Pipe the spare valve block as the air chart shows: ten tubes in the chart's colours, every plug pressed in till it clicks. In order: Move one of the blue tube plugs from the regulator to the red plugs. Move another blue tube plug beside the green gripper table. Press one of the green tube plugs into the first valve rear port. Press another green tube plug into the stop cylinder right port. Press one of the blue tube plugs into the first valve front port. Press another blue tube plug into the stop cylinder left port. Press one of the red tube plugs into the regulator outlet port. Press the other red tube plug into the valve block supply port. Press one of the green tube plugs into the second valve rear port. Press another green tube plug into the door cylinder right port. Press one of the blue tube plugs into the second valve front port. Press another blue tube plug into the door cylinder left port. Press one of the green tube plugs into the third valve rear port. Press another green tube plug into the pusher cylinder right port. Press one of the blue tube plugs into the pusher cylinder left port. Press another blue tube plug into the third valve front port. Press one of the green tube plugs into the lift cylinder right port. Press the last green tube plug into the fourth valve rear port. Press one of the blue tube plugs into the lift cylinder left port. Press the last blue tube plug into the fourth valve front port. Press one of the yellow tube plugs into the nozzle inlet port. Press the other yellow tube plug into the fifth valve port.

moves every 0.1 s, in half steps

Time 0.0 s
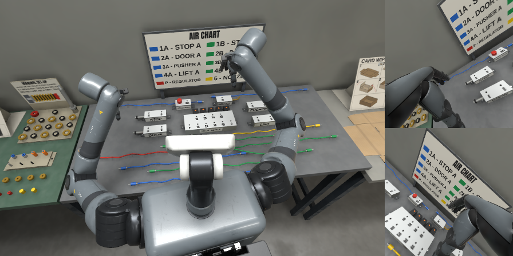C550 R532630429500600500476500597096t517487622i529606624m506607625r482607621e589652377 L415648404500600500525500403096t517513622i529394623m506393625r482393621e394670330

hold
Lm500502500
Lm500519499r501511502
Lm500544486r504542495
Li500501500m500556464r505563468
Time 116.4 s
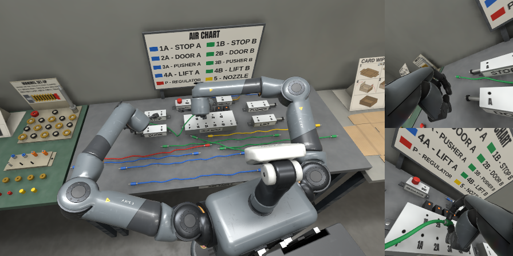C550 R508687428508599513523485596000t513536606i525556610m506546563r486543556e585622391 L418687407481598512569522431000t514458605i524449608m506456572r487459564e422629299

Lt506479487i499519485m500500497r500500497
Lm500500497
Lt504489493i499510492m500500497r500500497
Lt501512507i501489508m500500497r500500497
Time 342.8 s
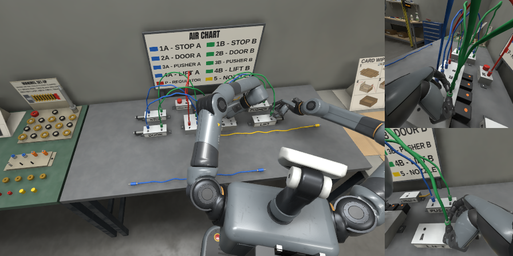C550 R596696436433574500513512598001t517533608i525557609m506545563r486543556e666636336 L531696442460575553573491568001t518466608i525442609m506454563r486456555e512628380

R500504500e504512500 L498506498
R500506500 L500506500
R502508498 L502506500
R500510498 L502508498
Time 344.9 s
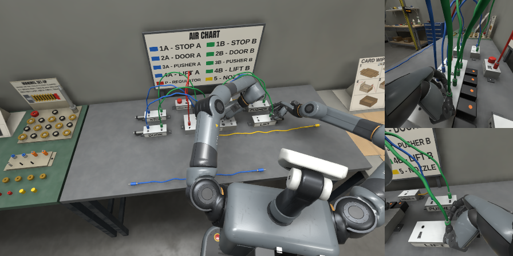C550 R596699436433574501513511598001t517534608i525557609m506545563r486543556e666639337 L531700442466584543572494569002t518467607i525443608m506454563r486457556e511632381

Lt503477486i498520486
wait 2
R500510500498500500500t503516492i499484490 L502508500498500500500t502484492i499514492
R500502498500500500500t501504498i500496498 L502502500500500500500t501496499i500504499
R500500498t500499500i500501500 L502500500t500501500i500499500
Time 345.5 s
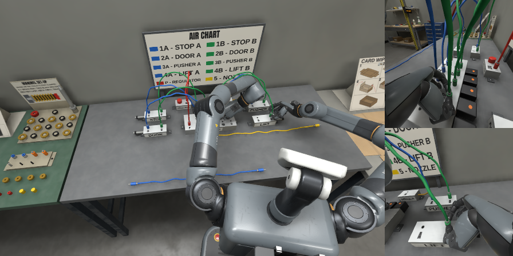C550 R596699436433574501513511598001t517533608i525557609m506545563r486543556e667639337 L531700442466584542571494570002t518467608i525443608m506454563r486457556e511631381

Rt500498500i500502500 Lt500502500
Rt500497500i500502500 Lt500503500i500498500
R500500500500500498500t500497500i500502500 L500500500t500503500i500498500
R502496500500500496500t500495500i500507500m500499503r500499502 L502498496502500500500t500504500i500496500
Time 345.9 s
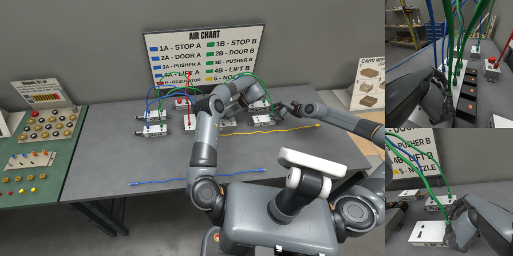C550 R596700436433574501513511598005t516531608i525560609m506545563r486543556e667639337 L531700442466584543572494570006t518470608i525440609m506454563r486457556e511631381

R508492501498500494500t501497500m500499507r500498506 L505494492506500500500t500502500
R516486501499500490500i501504500m500499509r500497507 L507490484510500499500i500496500m500501504r500501503
R522478502499500488500r500498506 L512486477514502499500m500502507r500502506
R532468500497500490500m500500505r500500505 L516482469518502501500m500501508r500502508
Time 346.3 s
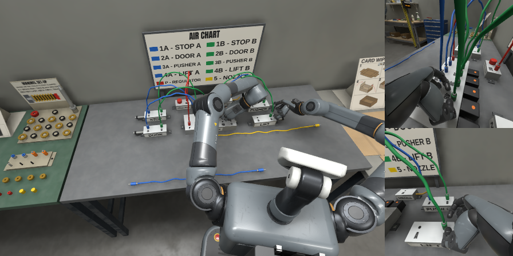C550 R599697437438579500514511598010t517528608i526565609m506543572r487540563e666635336 L533698439466581549572489568009t518472608i526436609m506456566r487458559e509627380

R540460497494500496500 L521478459520500503500m500501507r500501506
R543456483496500504500 L528478446518500505500m500500505r500500504e509464481
R541458467497500510500 L531476432514500505500r500500502e514462479
R534464444497500510500 L528470420508500505500m500500502r500500502
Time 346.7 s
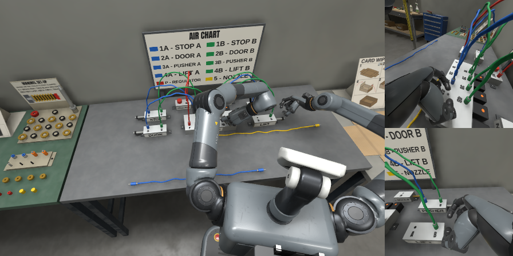C550 R608688433437578498514514598010t517528608i526565609m506543574r487541566e670633329 L538693428464572559573482566009t518472608i526436609m506456574r487459566e510620376

R525474428498500506500 L522466415498502504500
R515484427498500498500 L506468422488508505500
R511494437497500490500e510478447 L491472433479514509500
R507502454495502480500e498472468 L475482454473522514500e488466475
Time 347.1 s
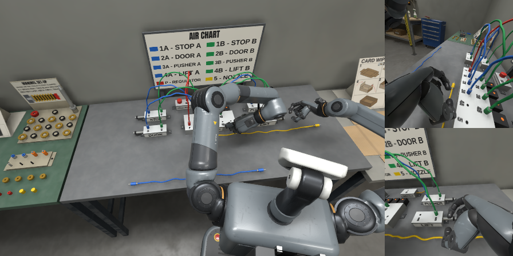C550 R613684418438578498515515598010t517528608i526565609m506543574r487541566e674631315 L541686411465574557578489562009t518472608i526436609m506456575r487460567e508612372

R506504474496504472500 L464494473468530520500e492468475
R507506488494504468500 L455502487466534524500e485480485
R506508496494504466500 L450506492464538525500
R504508500495506464500 L448510496464540527500
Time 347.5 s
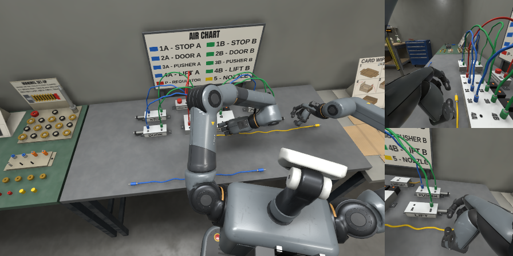C550 R615686414457590497521514597010t517528608i526565609m506543574r487541566e672625315 L532686407466582547591516539009t518472608i526436609m506456575r487460567e504607368

R504508498495506462500 L448510496466540528500
R506508498495506464500 L450508494466538528500
R506508498495506464500 L450508494466538528500
R506508498495504464500 L450508494466540528500
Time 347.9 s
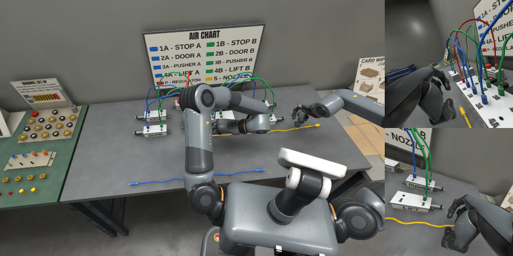C550 R617688414482598495529511595010t517528608i526565609m506543574r487541566e666618320 L520688405461585536591540504009t518472608i526436609m506456575r487460567e499606366

R504508498497504464500 L450508494466540526500
R504508498497506464500e458466531 L452508495466538526500
R504508498494506466500e455468533 L454508497468538526500
R504506498496504470500e460476529 L460506497472532522500
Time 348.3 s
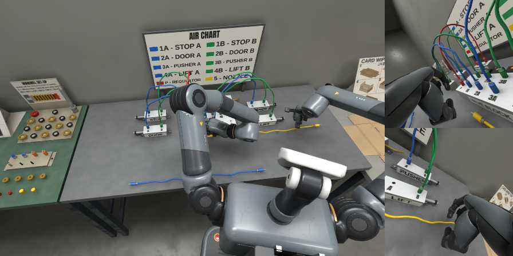C550 R620690414508599492535505593010t517528608i526565609m506543574r487541566e658612327 L510690404454584527578553466009t518472608i526436609m506456575r487460567e492603363

R504506498498504474500 L468506498479526518500
R504504498497502482500 L478504498485518513500
R502502500499502490500 L486502497489512507500
hold
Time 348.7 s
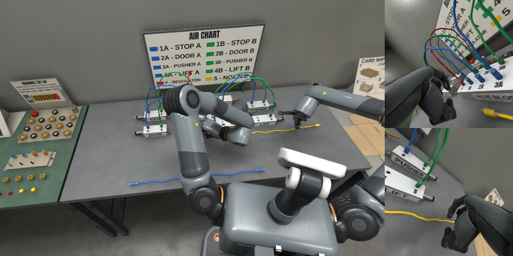C550 R621691413521597490538501593010t517528608i526565609m506543574r487541566e653609331 L504691403449583524566555448009t518472608i526436609m506456575r487460567e488602360

hold
hold
B497500502
B489500509
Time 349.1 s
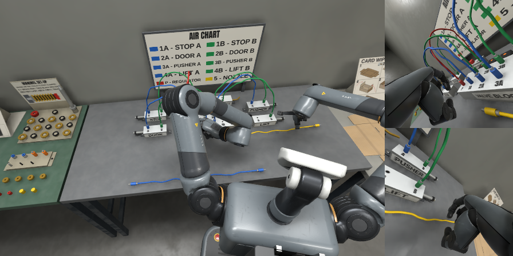C550 R621691413522597490538501593010t517528608i526565609m506543574r487541566e652609330 L504691403449583524565555448009t518472608i526436609m506456575r487460567e488602360

B477500520
L496498494 B465499531
R495494492500498498500 B454498539
B446498545
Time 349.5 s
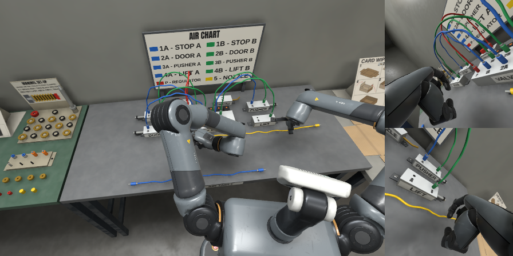C550 R608691405523597491530501595010t517528608i526565609m506543574r487541566e646609325 L492691385447583519569555453009t518472608i526436609m506456575r487460567e480602340

L498498496 B440497548
B436497551
R500498498 B435497552
B437497550
